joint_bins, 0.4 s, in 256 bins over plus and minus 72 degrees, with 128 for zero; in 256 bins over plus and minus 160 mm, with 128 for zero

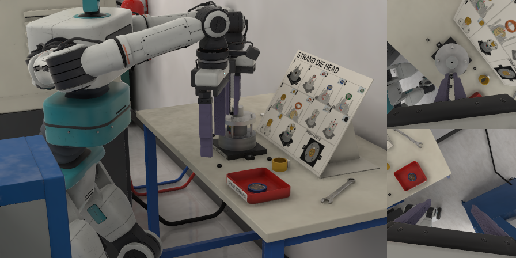R joints 110 57 -94 89 -79 103 -146, 479 -345 225, 0 0 -100, 0 -100 0, 128. L joints 94 39 -85 107 95 -96 159, 429 149 141, 0 0 -100, 100 0 0, 12. Torso joints 283. Base. Camera 762 -1642 706, -23 92 -32, 97 24 -2

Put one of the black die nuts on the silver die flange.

128 128 128 128 128 128 128 255 127 128 128 128 127 129 128 0 128 128 128 128
